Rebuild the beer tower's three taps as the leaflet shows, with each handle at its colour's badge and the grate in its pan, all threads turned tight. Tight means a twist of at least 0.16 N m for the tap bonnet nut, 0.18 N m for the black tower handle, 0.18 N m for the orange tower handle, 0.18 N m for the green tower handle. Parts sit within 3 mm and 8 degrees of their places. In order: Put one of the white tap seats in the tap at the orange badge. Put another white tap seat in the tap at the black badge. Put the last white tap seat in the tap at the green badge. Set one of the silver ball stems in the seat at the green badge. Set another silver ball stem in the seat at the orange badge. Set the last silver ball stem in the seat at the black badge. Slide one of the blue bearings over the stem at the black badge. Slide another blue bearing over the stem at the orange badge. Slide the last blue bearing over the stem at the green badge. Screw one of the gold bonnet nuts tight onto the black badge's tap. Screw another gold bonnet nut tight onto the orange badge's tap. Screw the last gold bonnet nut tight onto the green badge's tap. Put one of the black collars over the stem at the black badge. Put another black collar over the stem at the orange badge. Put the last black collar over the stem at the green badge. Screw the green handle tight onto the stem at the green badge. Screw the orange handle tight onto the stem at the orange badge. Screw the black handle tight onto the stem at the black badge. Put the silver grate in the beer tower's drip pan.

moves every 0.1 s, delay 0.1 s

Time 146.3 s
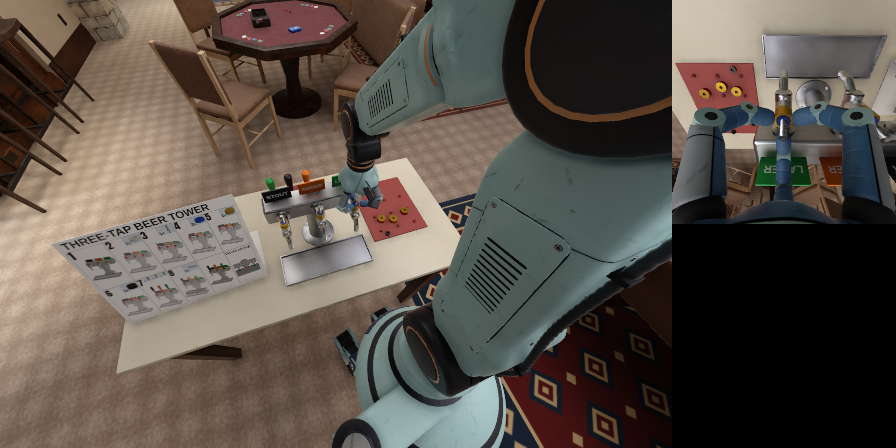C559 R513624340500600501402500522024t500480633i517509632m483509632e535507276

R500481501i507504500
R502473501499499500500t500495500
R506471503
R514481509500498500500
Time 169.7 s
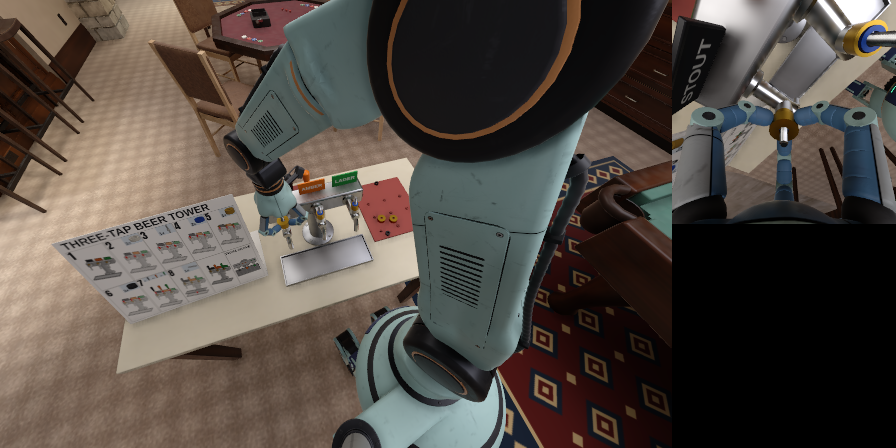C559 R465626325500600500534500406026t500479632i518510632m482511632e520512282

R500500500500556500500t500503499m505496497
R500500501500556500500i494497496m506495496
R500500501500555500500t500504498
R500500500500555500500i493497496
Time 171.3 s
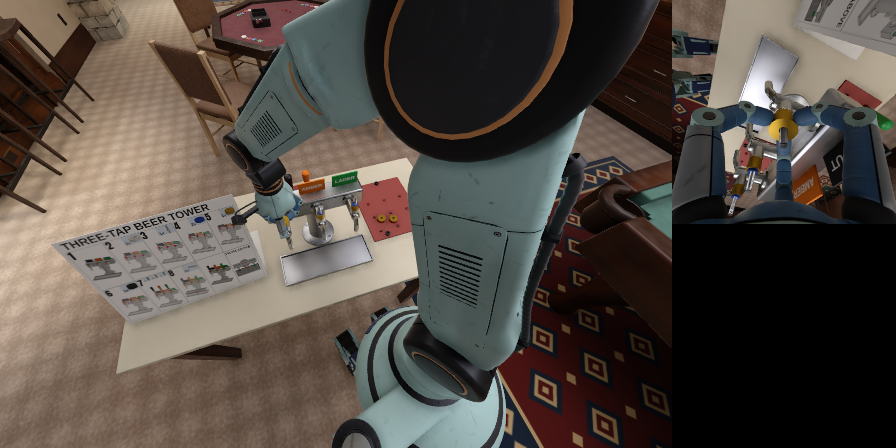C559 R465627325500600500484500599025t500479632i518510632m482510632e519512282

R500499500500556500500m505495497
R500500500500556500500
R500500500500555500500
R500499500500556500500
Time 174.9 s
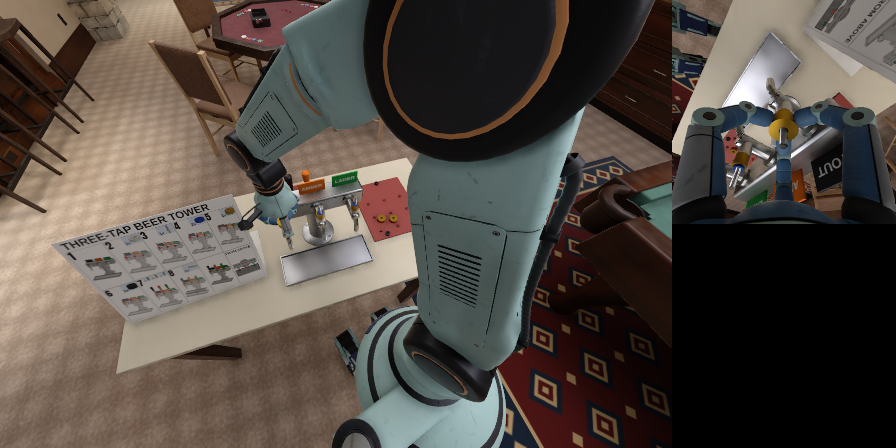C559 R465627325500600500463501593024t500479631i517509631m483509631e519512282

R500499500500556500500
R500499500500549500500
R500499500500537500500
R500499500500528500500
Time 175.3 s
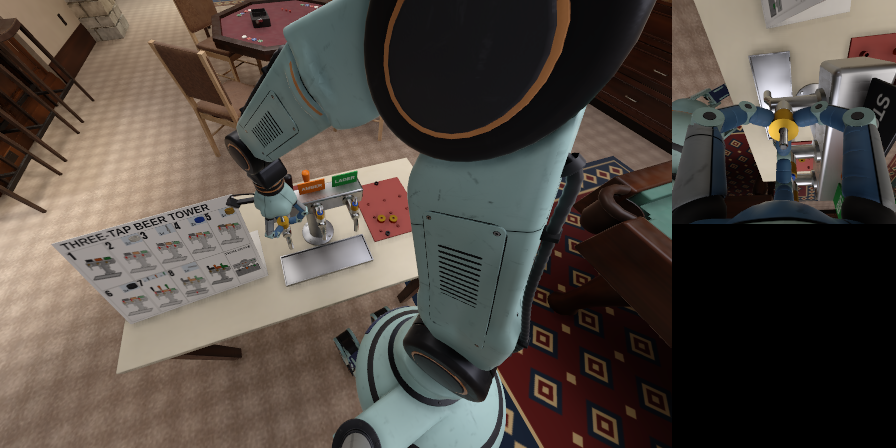C559 R465627325500600499538501593024t500479631i517510631m483509631e519512282

R500499500500525500500
R499499500500525500500
R499499500500525500500
R499499500500525500500i481493488m515488488
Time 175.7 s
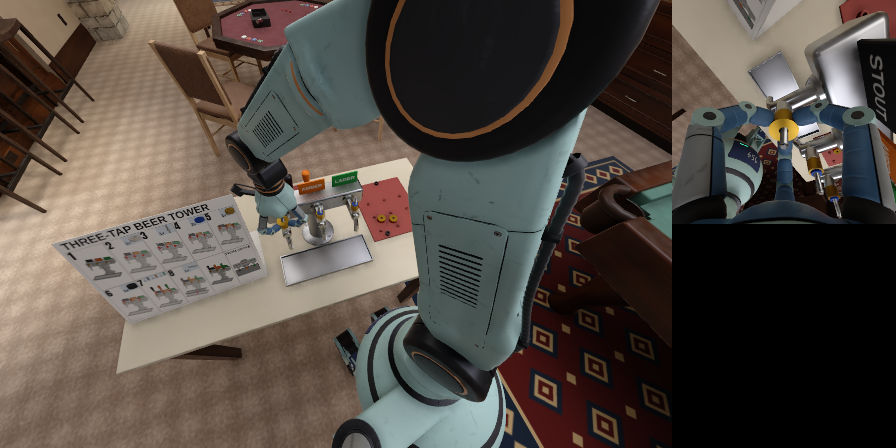C559 R465627325500600499570501572024t500480631i518508631m484511631e519512282

R500499501500525499500
R500499501500521499500
R499499501500515500500
R500500500500493500500i480496488m514485488
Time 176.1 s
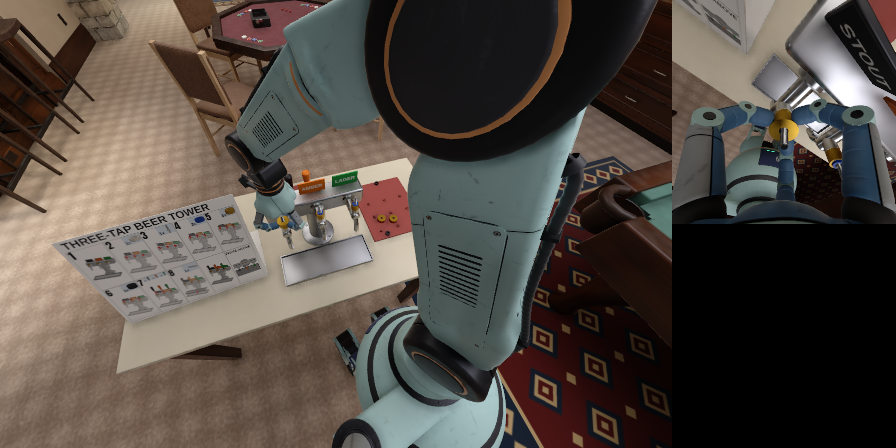C559 R465627326500600500589500546024t500479631i518507631m485513631e520512282

R501500499500488500500
Ri482498489m514484487
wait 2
Rt500506496i491498495m509492494
R501499498t500501500i500499500m501500500
Rt500498500i502501500m499501500
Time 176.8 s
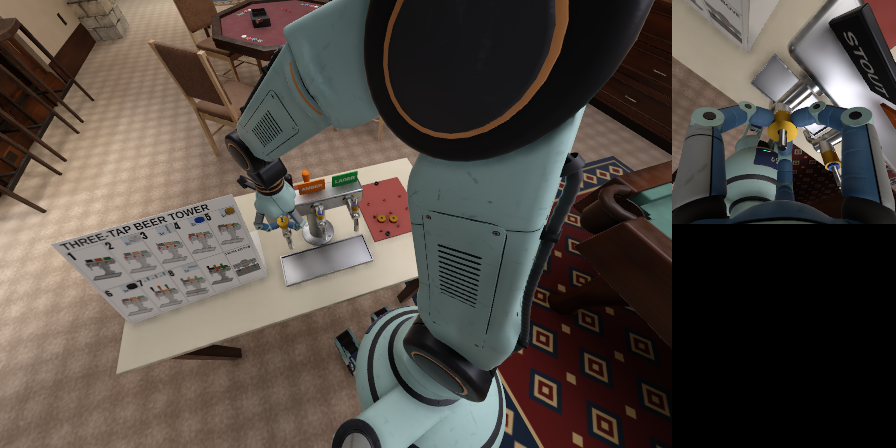C559 R465627326500600499585501553024t500479631i516508631m482512632e519512282

Rt500496500i503502500m497501500
Rt500495500i505504500m495501500
Rt500495500i505505500m495501500
Rt500498500m497500500
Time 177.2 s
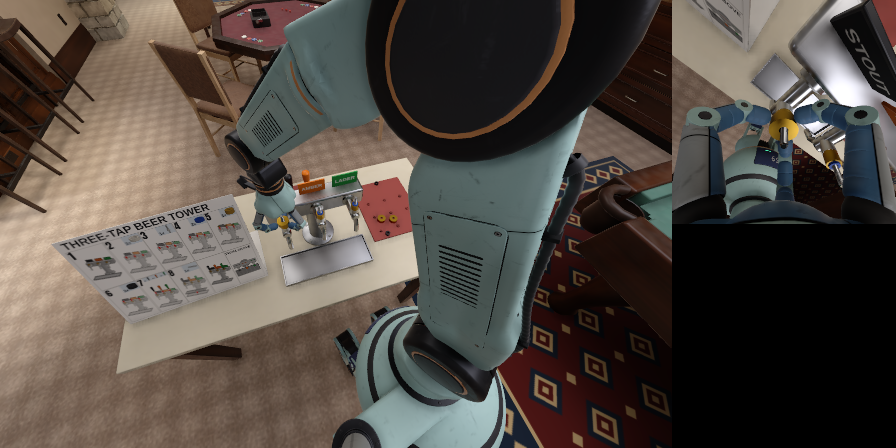C559 R465627325500600499585500553032t500475632i521510632m480513632e520512282

R500498500t500498500i502503500m498501500
R500489500
R501478500
R503471502t500500501m499500500
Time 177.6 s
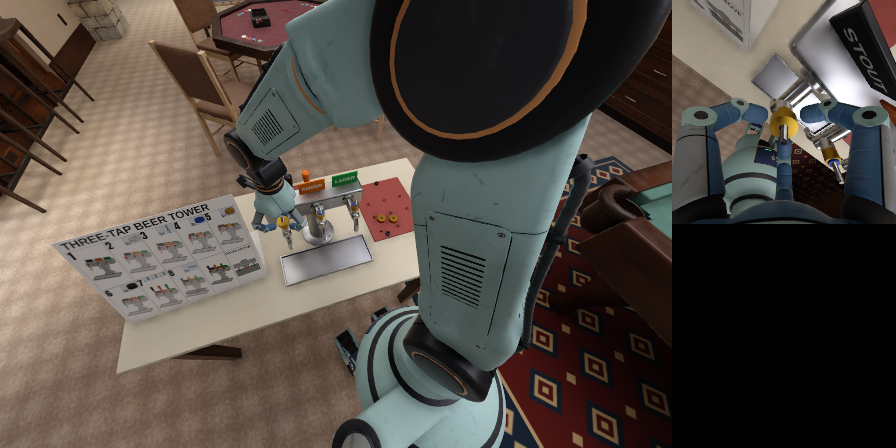C559 R465625325500600499585500553040t500472632i524514632m476514632e521512281

R507468504501498500500
R519467510501493500500
R531468516500488499500i500500501
R538469520500485499500
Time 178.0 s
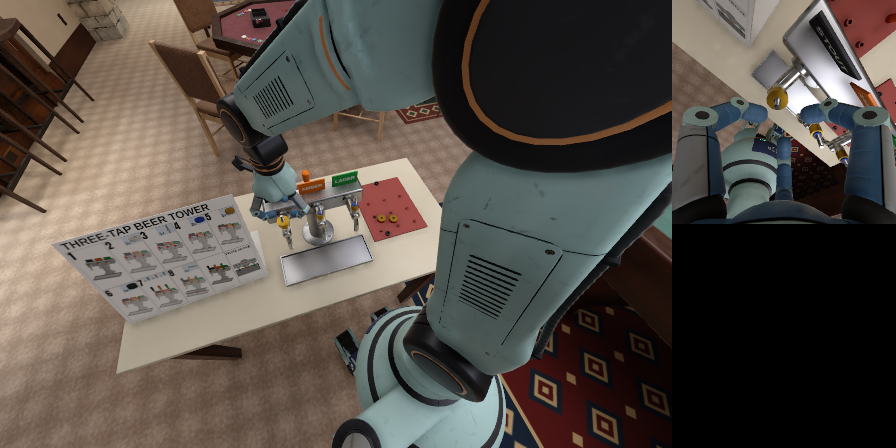C559 R470611327499600501582500557041t500472633i524514632m475514633e528508276

R541471522500482499500
R544474522500480499500
R546478523500480499500
R547483524500479499500
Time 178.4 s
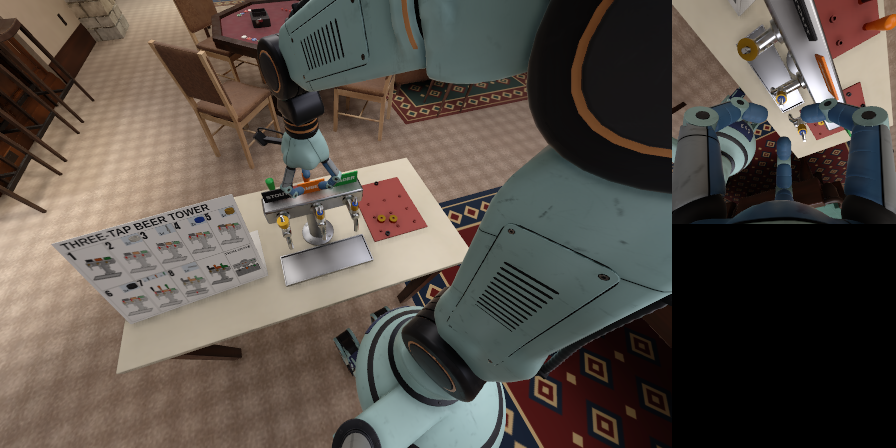C559 R487599336499600500565500576041t500472633i525514633m475514633e536506271

R548488525500478499500
R549496525500478499500
R550503526500477499500
R547512525501477499500
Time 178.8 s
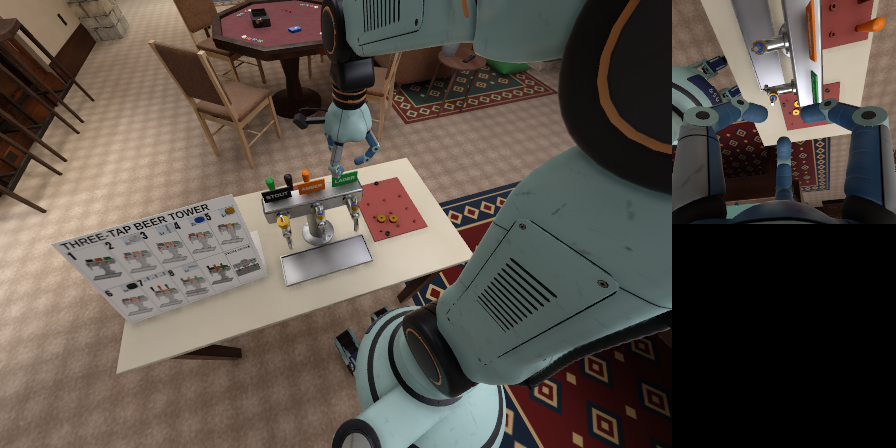C559 R508593346499600500538501593041t500472633i524514633m475514633e538506269

R546521524501476499500
R541531520501476499500
R536539518501476499500
R530545515500476498500
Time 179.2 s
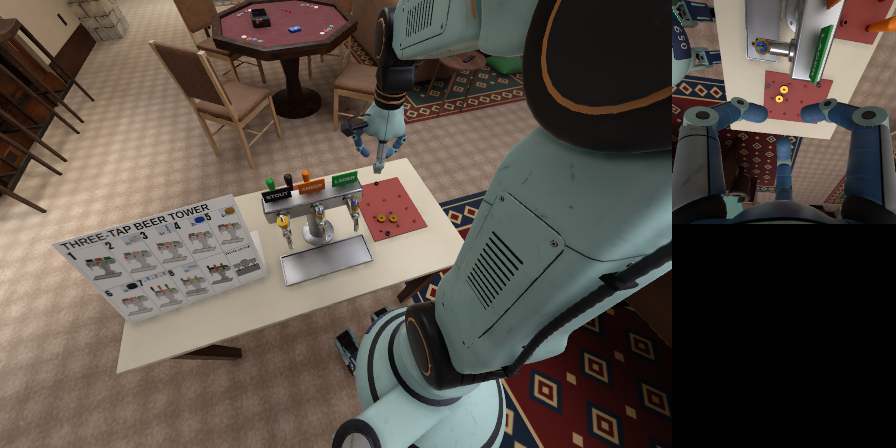C559 R527601356499600500503500600041t500472633i524514633m475514633e537507276

R525549513500476498500
R520552510501477499500
R516555508501477500500
R513556506501478500500
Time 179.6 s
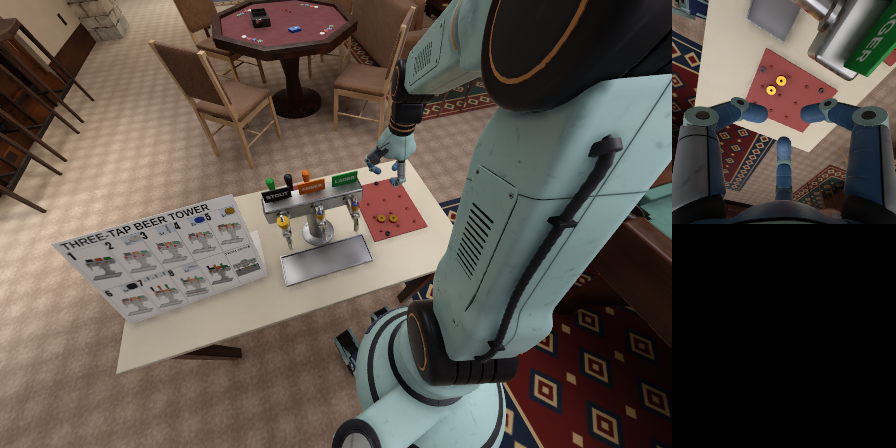C559 R538622362500600499469500595041t500472633i524514633m475514633e538511289

R510556505501479499500
R507556503501480499500
R505555502501481500500
R504554501500483500500
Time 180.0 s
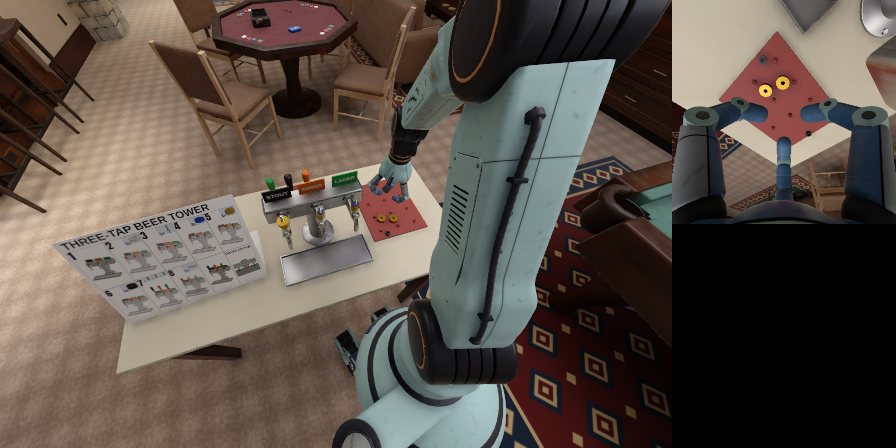C559 R543645364500600500440500580041t500472633i524514633m475514633e539519305

R502551500500485500500
R501540500501489500500
R500526499501493500500
R500514499
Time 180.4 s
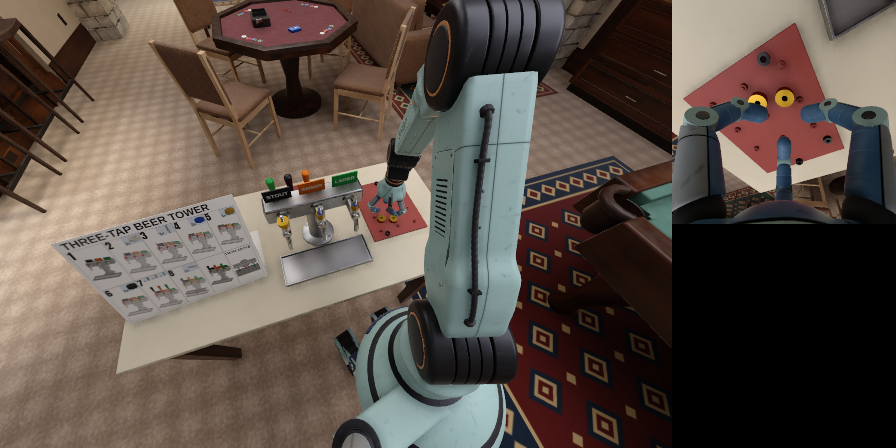C559 R544666364500600499424500565041t500472633i524514633m475514633e539530319

R500506499
R500502500
hold
hold
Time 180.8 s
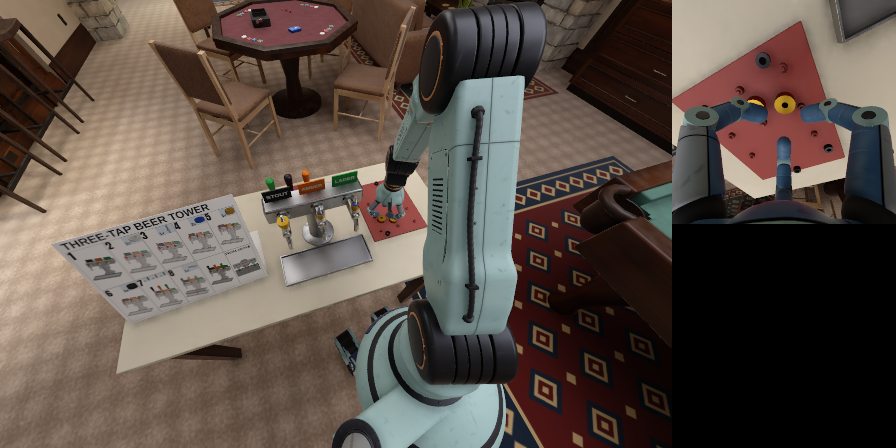C559 R544670364500600500422500563041t500472633i524514633m475514633e539532321

hold
R500508500
R499516500
R499521501
R499522501
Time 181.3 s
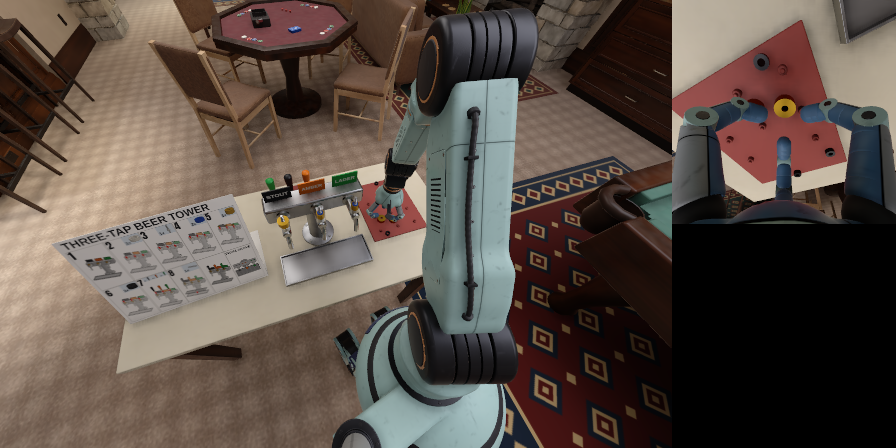C559 R544674364500600500423500563041t500472633i524514633m475514633e539535324

R500519500500499499500
R500514500
R500509500
R500506500
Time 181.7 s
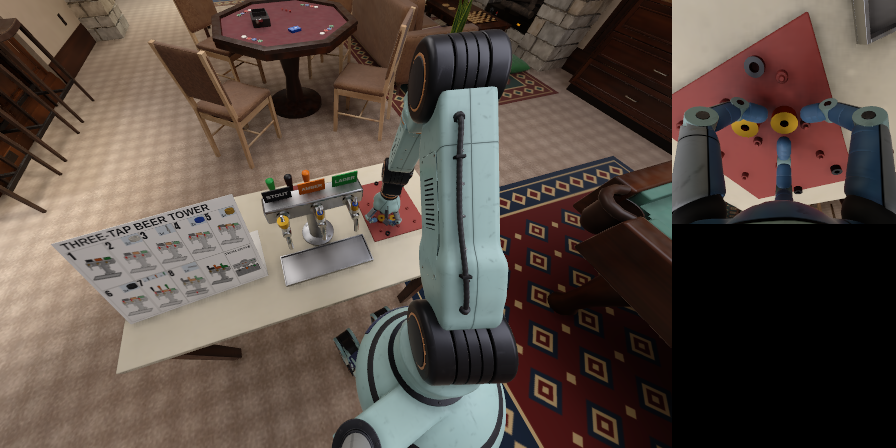C559 R544682365501600500422501563041t500472633i524514633m475514633e539540328

hold
hold
Rt500505500i495497500m504498500
hold
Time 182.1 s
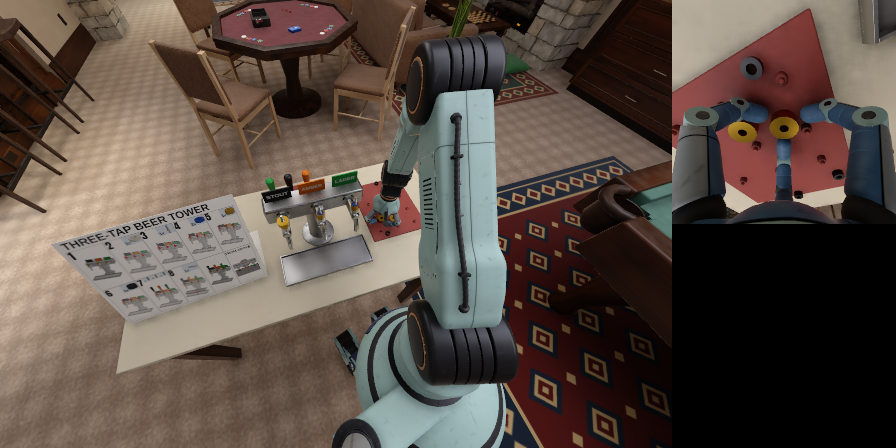C559 R544683365501600500422500563041t500472633i524514633m475514633e539542329

Rt500505500i495497500m504498500
Rt500503500i495497500m504497500
Rt500503500i495497500m504497500
Rt500503500i498499500m504498500
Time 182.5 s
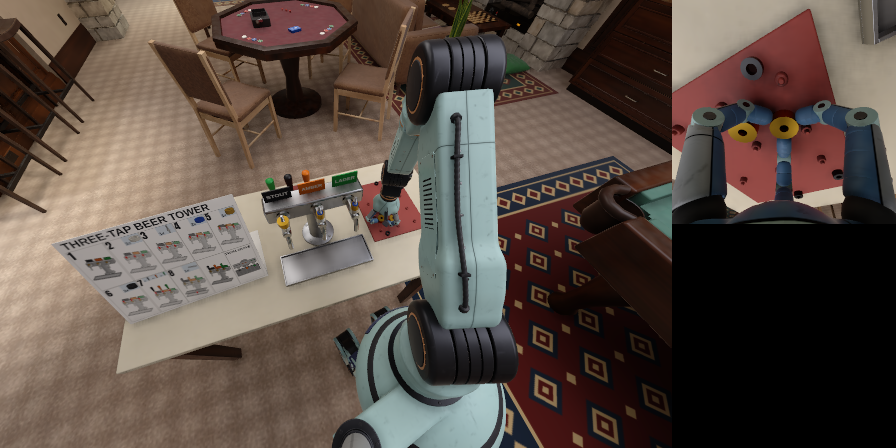C559 R544683365501600500422500563029t500478633i519511633m480512633e539542329

Rt500500499i497498498m502499499
Rt500503497i493496495m506497496
Rt500506495i489494492m510494493
Rm511494493
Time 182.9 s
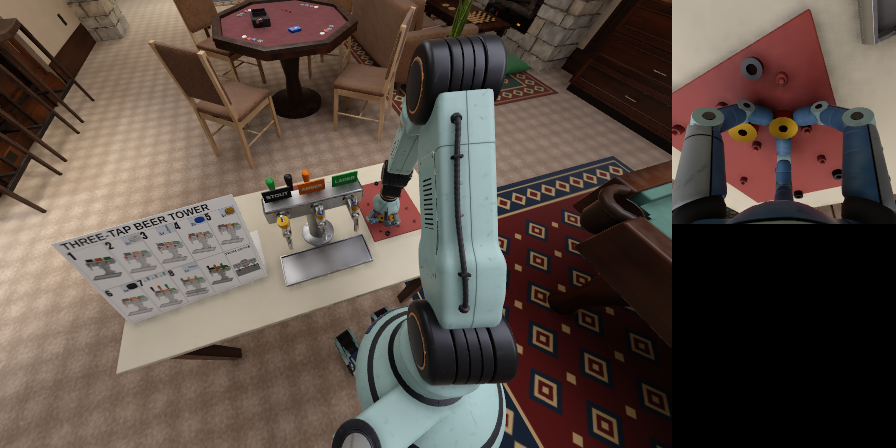C559 R544683365501600500422500563026t500478632i517510633m481511632e539541329

hold
Rm510495494
hold
hold
R500494500
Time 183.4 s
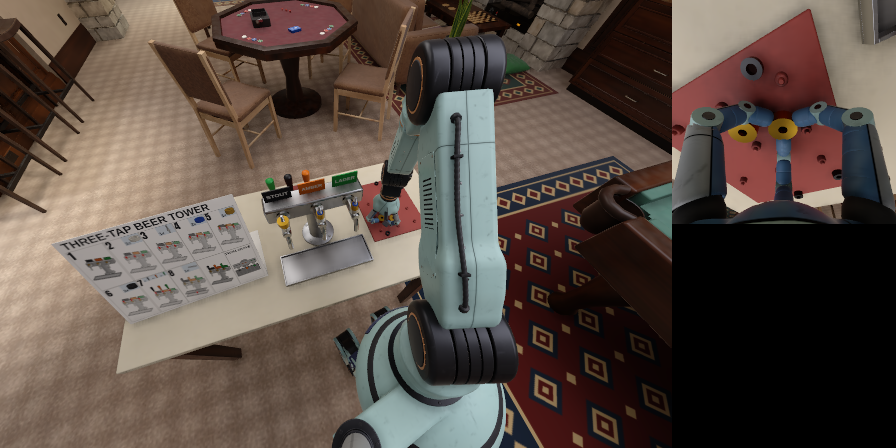C559 R544683365501600500422500563025t500479631i517509632m481510632e539542329

R500487500
R500476500500497500500
R499466500500493500500
R498456499500487500500
